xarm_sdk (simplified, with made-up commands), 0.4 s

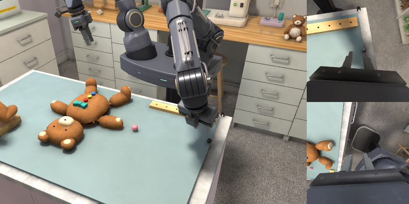R 302 -254 184, -13 22 -97, -87 -50 0, 33. L 477 368 77, -41 5 -91, 12 99 0, 30. Base. Camera 1127 583 625, -71 -43 -56, -52 85 0
right.set_servo_cartesian([302.4, -254.3, 183.9, 179.8, 15.0, -60.3])
right.set_gripper_position(255)
left.set_servo_cartesian([476.9, 367.7, 76.7, -180.0, -24.5, 173.1])
left.set_gripper_position(236)
base.move(0.0, 0.0, 0.0)

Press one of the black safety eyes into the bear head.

right.set_servo_cartesian([302.4, -253.9, 183.9, 179.8, 15.0, -60.3])
left.set_servo_cartesian([470.9, 396.9, 57.9, -179.6, -26.4, 183.2])
base.move(0.0, -0.1, 0.0)
